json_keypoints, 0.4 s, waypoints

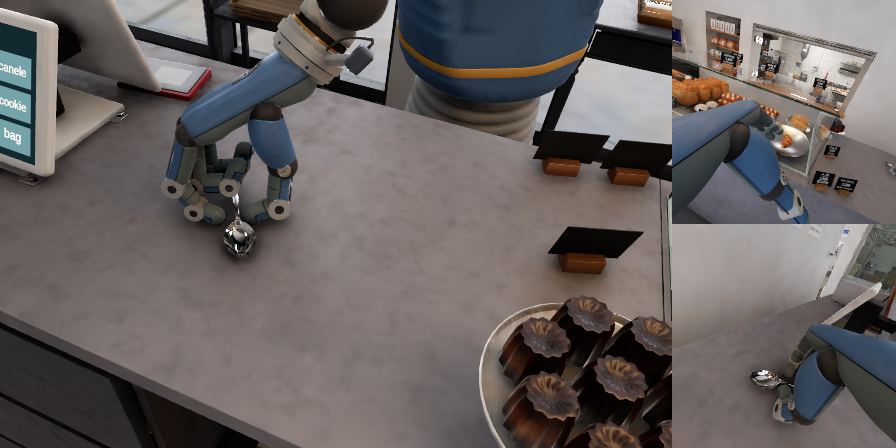R 512 -759 971, 28 -10 -95, -34 -94 0, 7, tips 29 51 175, 32 99 178, 11 70 119, -18 64 107. L 608 67 1221, -5 -73 -68, -98 16 -9, 154, tips 26 17 196, 37 -167 199, 7 -168 200, -22 -169 194. Camera 1019 -846 1462, -65 30 -70, 37 93 5
{"right": {"points": [478.9, -746.4, 1085.8, 517.1, -745.9, 971.3, 507.8, -771.3, 971.3], "thumb": [29.4, 51.3, 175.3], "index": [31.9, 98.8, 177.9], "middle": [10.7, 69.6, 119.5], "ring": [-18.3, 64.4, 106.7]}, "left": {"points": [614.6, 154.4, 1302.2, 522.8, 80.5, 1212.4, 693.5, 52.9, 1228.6], "thumb": [26.4, 17.3, 196.4], "index": [37.1, -167.0, 198.5], "middle": [7.0, -167.6, 199.6], "ring": [-22.1, -168.6, 193.7]}}

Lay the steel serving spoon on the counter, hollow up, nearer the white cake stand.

{"right": {"points": [479.9, -746.0, 1084.1, 516.8, -748.7, 969.5, 509.9, -767.5, 969.5], "thumb": [29.7, 56.6, 175.9], "index": [33.1, 91.6, 178.4], "middle": [10.6, 70.4, 119.3], "ring": [-18.3, 64.1, 106.6]}, "left": {"points": [614.7, 154.1, 1302.1, 523.1, 80.2, 1212.3, 693.7, 52.7, 1228.6]}}
